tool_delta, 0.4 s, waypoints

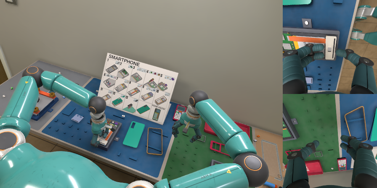R 268 753 603, -1 100 2, -90 -2 44, 56, tips 0 -37 145, 12 36 147, -12 36 147. L -120 843 622, 2 100 -1, -35 0 -94, 27, tips 0 23 130, 12 -21 130, -12 -22 131. Base. Camera 881, 6 65 76, 100 -9 0

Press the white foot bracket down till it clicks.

R500500500500500500501t500500500i500500500m500500500 L500500493500500500501t500500500i500500500m500500500 B500500500
